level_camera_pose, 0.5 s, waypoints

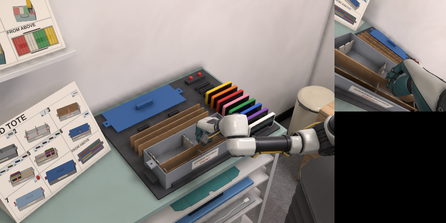R 119 1012 966, -8 99 11, -54 -13 83, 0, tips 15 41 123, 24 52 125, 6 53 125, -10 43 56, -22 42 51. Base. Camera 1106, -1 67 75, 100 1 0
R530753491492599511446487583000t500500500i500500500m500500500r500500500l500500500 B500500500

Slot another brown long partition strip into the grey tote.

R530753491492599511446487583005t500496500i500504500m500504500r500500501l501499501
